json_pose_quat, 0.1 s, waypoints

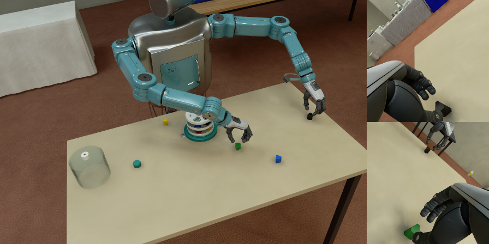R 597 67 55, 0 1 -100, 30 95 0, 29, tips 15 25 124, 23 69 126, 6 69 125. L 586 452 52, 0 0 -100, -98 -19 0, 30, tips 15 -24 124, 24 -69 125, 6 -70 125. Base. Camera 1399 -414 941, -74 23 -64, 38 92 -10
{"right": {"position": [0.597, 0.067, 0.055], "rotation": [0.002, -0.150, -0.989, -0.003], "gripper": 0.029, "thumb": [0.015, 0.025, 0.124], "index": [0.023, 0.069, 0.126], "middle": [0.006, 0.069, 0.125]}, "left": {"position": [0.586, 0.452, 0.052], "rotation": [0.001, 0.771, -0.637, -0.001], "gripper": 0.030, "thumb": [0.015, -0.024, 0.124], "index": [0.024, -0.069, 0.125], "middle": [0.006, -0.070, 0.125]}, "base": [0.000, 0.000, 0.000]}

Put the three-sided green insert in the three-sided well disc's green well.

{"right": {"position": [0.598, 0.066, 0.038], "rotation": [0.002, -0.148, -0.989, -0.002], "gripper": 0.030, "thumb": [0.016, 0.024, 0.124]}, "left": {"position": [0.585, 0.450, 0.053], "rotation": [0.000, 0.770, -0.638, -0.001], "gripper": 0.029, "index": [0.024, -0.068, 0.125], "middle": [0.006, -0.069, 0.125]}}
